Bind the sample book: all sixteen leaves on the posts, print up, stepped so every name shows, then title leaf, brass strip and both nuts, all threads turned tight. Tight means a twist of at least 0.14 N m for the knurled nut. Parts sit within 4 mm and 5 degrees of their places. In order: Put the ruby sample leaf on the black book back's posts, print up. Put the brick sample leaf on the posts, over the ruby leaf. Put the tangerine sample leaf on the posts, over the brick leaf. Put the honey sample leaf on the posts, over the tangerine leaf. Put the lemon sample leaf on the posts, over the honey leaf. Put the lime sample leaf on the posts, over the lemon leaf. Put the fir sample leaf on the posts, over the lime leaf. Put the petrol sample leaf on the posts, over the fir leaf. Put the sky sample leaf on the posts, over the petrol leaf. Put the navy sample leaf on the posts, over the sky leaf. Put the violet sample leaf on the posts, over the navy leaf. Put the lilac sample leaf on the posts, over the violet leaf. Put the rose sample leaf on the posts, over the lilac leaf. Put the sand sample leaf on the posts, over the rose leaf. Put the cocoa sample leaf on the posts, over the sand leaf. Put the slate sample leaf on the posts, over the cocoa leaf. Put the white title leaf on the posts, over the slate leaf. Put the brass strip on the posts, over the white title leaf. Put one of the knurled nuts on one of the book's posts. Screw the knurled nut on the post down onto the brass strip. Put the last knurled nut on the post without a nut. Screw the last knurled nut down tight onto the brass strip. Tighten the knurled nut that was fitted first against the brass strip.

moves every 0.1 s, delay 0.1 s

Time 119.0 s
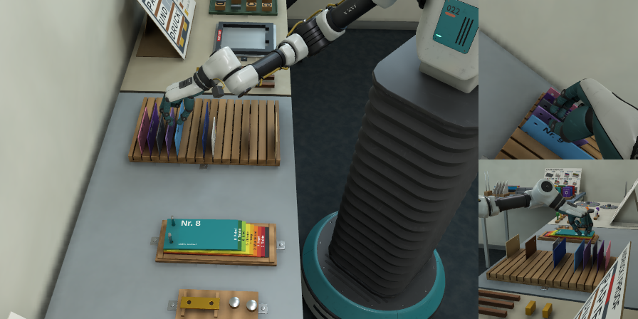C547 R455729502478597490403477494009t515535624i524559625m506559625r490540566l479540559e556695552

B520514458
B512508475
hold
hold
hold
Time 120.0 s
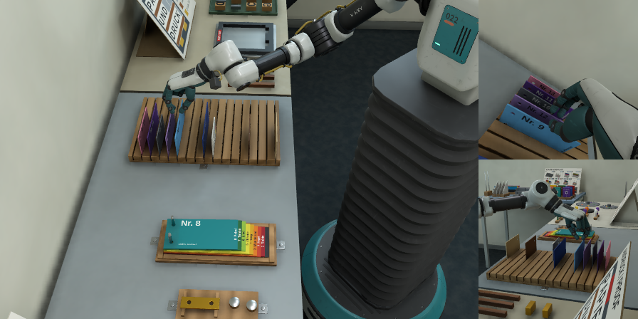C547 R455730513477597492403477504009t515535624i524559625m506559625r490540566l479540559e563695551

hold
hold
R502504499
R504511498
R504516498
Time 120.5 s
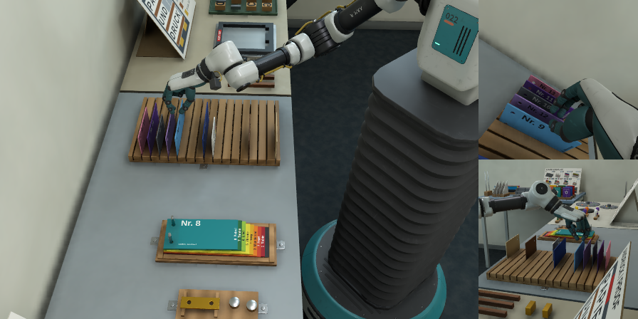C547 R455731513477597492403477504009t515535624i524559625m506559625r490540566l479540559e563695551

R502516499
R501514499
R501511499
R501506499
R501501499
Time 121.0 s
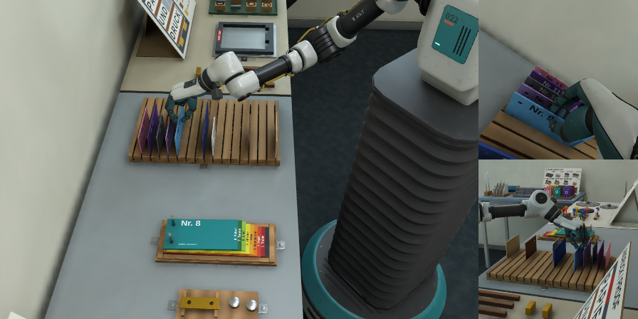C547 R456739512477597492403478504009t515535624i524559625m506559625r490540566l479540559e565698548

Rm500501500
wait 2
Rt500504500i500496500m500496500
hold
Ri500495500m500495500
Rt500503500i500495500m500495500
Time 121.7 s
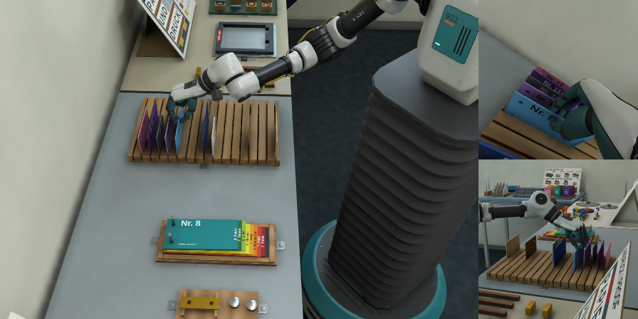C547 R456739512477597492403477504002t515538624i524556625m506556625r490540566l479540559e565698547

Rt500502500i500495500m500495500
Rt501504499i499498499m500499499
Rt502512495i498496497m500497497r500500498l500500498
Rt502519492i498493496m500494495r500500497
R501493500i498491496m499492495r500500497l501500497
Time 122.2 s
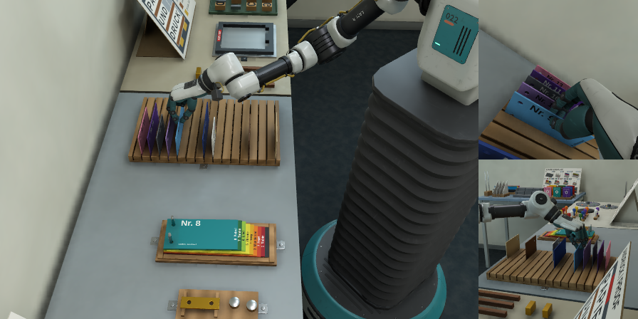C547 R456739512477597492403478504000t515540624i523554625m506554625r490540565l479540558e565698547

R501483500r500500497
R499472497500500497500m499492496r500500497l501501498
R498463490500500492500r500500497l500500498
R497459477500500488500r500500497l500500498
R497460460500500487500
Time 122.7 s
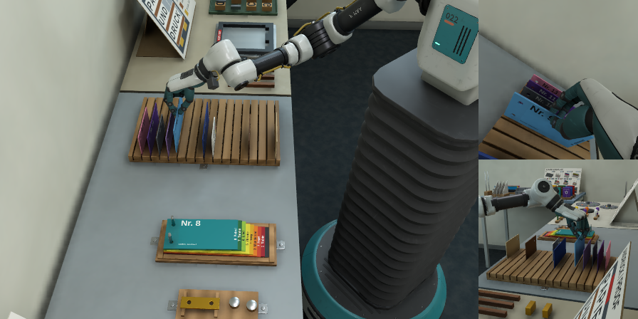C547 R456728510484598492401484505000t515541623i524554625m506554624r490540560l479540555e561695549

R498465448500503488500r500501497l500501498
R499471444500509488500
R503479448499517486500
R509487455497524483500r500501499l500501498
R514494461495528481500
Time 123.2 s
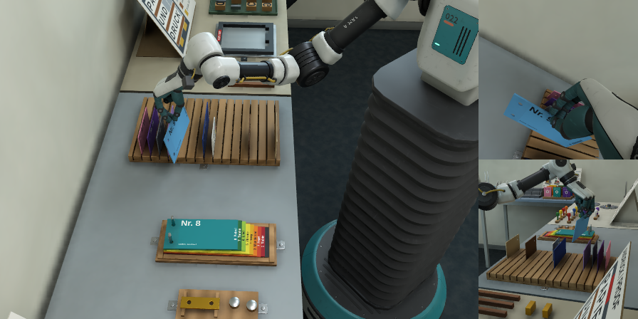C547 R456714485506599490403508522000t515541623i524554625m506554624r490541557l478541552e548694517

R517498463493529479500
R518501463491529479500r499501499
R519505462489528480500
R519509463486528481500
R519512463484528481500
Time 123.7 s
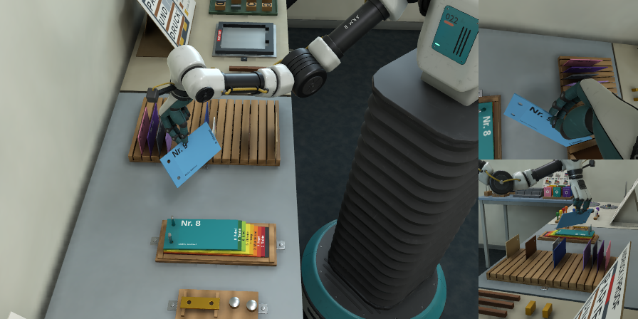C547 R465715464530589465434546560000t515541623i524554625m506554624r490542556l478542551e542683494

R518515464482527482500
R517518465480526484500
R515521467477525486500
R513523469475525488500
R511524472475525490500
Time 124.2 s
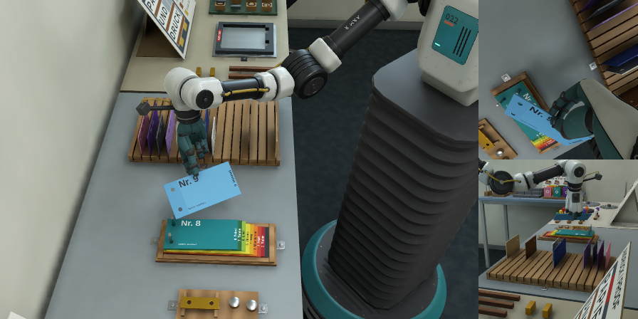C547 R473724444526559423482581556000t515541623i524554625m506554624r489542556l478542551e542683493

R510525475474524493500
R507524479475521495500
R505522485477518497500
R503517489480515499500
R503513493484512500500
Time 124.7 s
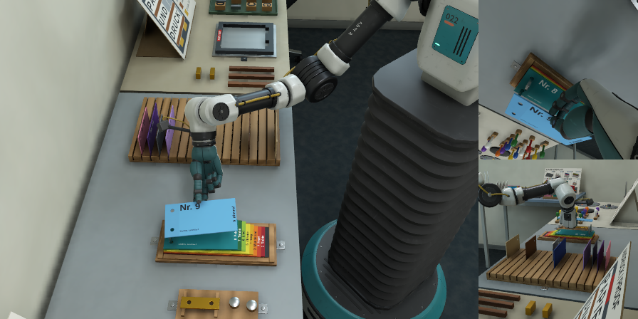C547 R475735432497520402507598520000t515541623i524554625m506554624r489542556l478542551e551695502

R502508496489508501500
R501503499495504501500
hold
hold
hold
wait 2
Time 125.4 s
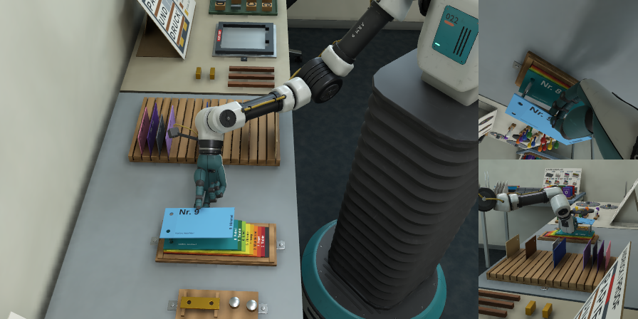C547 R475738430487507401508599506000t515541623i524554625m506554624r489542556l478542551e556699506

R502498500
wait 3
R501501503501499502500t501515494i498490496r500501500
R500505506503499503500
R500507506
R501505502
R501505500
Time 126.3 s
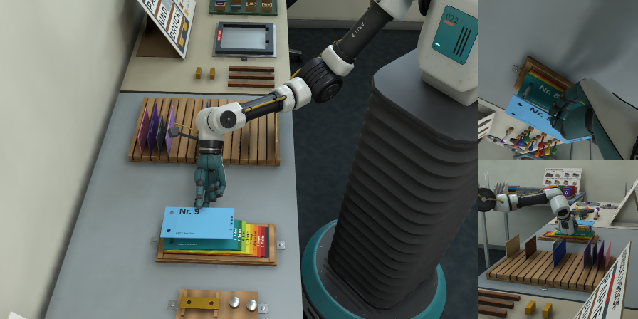C547 R475741432488509401506599509000t515541623i524553625m506554624r490543556l478542551e556699506

R501505499
R501505500
R502504500
R502502500
hold
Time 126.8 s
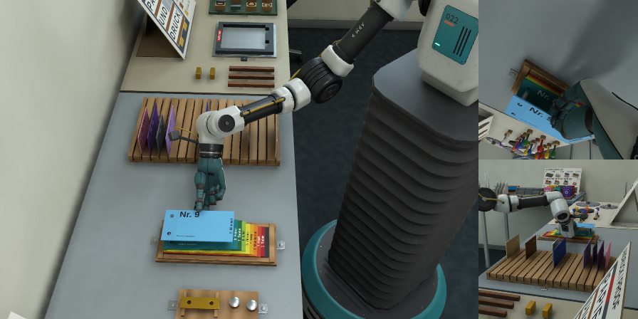C547 R475744432488509401506599509000t515541623i524553625m506554624r490543556l478542551e556699506

hold
R501502500502500499500t501514495i498492497m500493497
R501506500504500498500t500511496i498493497m500494497
R501506499507500496500t500510497i498494498m500495498
R501503499510500494500t500509497i499495498
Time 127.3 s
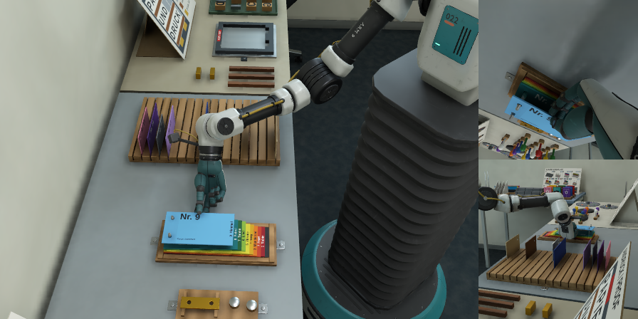C547 R475747432489513402508599512000t515540624i524553625m506554625r490543556l478542551e555698504

R501499499508500496500t500508497i499496498m500496498
hold
Rt500507498i499497499
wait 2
R501498500t500503499i500498499m500498499
R501497500501500500500t500500499i500500499m500499500
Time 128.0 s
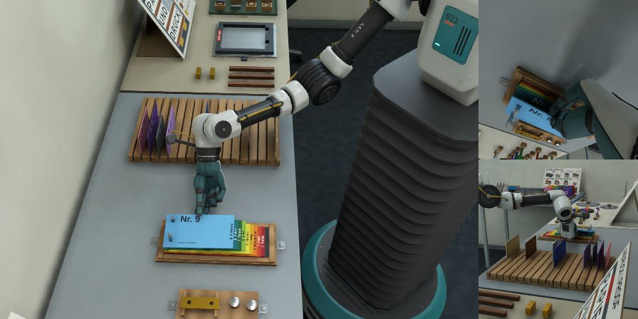C547 R475747432489522403513597521000t514539624i524553625m507554625r490543556l478542551e553696501

R501495501508500500500t500498500i500502500m500502500
R502494501517500499500t500497500i500503500m500503500
R502495502523500499500t500498500
R502495502526500499500t500499500
R501496503526500499500
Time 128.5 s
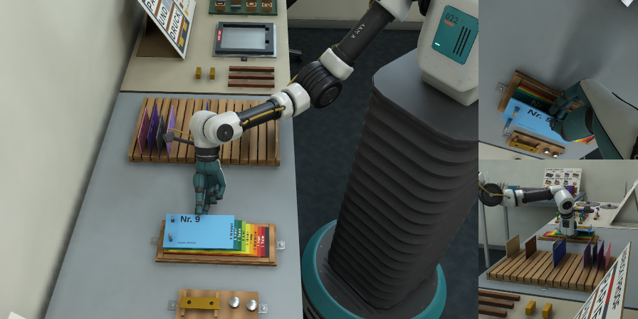C547 R475747433490541409514591539005t514536624i524556625m507557625r490543556l478542551e553695495

R501494503524499500500i500501500m500501500
R501488508517495501500t500499500i500502500r500500503l500499501
R501480514510490502500t501499500r500498506l501498505
R500474523508484504500r501496505l500499504
R500471530508479506500r500498505l501499506
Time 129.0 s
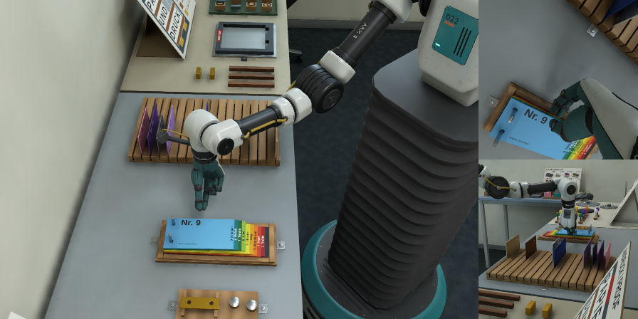C547 R475744437495569428509572569007t514536624i524558625m507558625r490542559l478540552e551689485

R500469539509475508500r500501503
R500468547510471510500r500501503l501499504
R499470555511469512500r500500502
R500474558511469514500
R501480560511469516500r500499501
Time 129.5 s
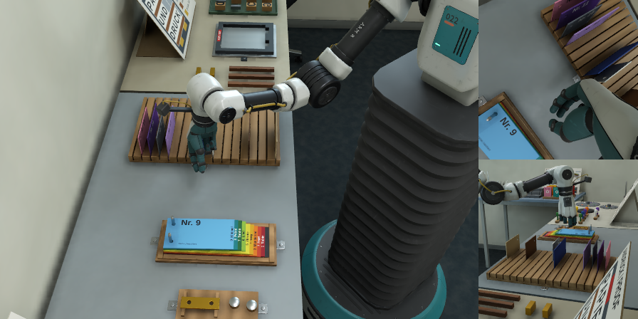C547 R475729459513581443466558574008t515535624i524558625m507558625r490541565l479539559e552694497

R501486559510469517500
R501493559509469518500
R502498556508470519500
R503505551507471519500
R503510544506473519500t500499501i500501501
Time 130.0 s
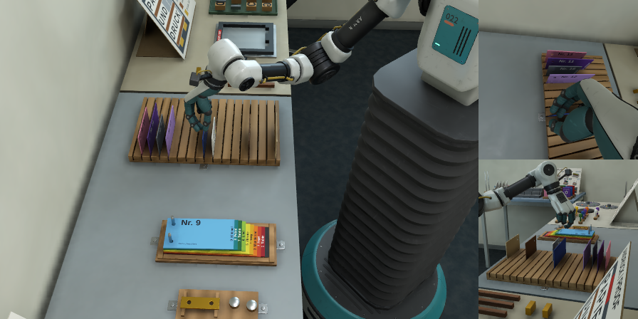C547 R475725491510593466417527548008t515535624i524558625m507558625r490540566l479539560e559700532

R503513535504476517500
R503514526502479515500
R502513518501483512500
R502511512501488510500
R501506506500493506500
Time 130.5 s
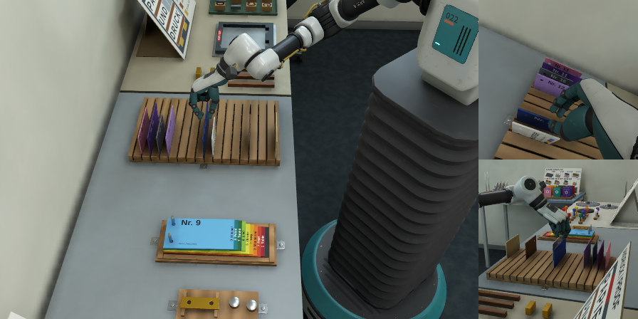C547 R476731509495597475401498511009t515534625i524559626m507559625r490540566l479539560e568687566

hold
hold
hold
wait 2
R499499499
hold
